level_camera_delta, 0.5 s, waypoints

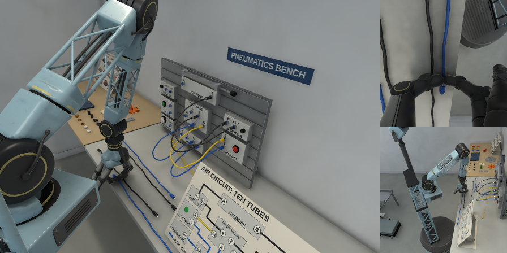R -293 758 830, -3 100 -2, -78 -4 -63, 0, tips 0 -12 159, 30 115 165, 0 8 161, -30 110 169. Base. Camera 769, 3 49 87, 100 -5 0

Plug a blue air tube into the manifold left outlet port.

R500479500500500500500t500517488i500487508m500472479r500498501 B500500500
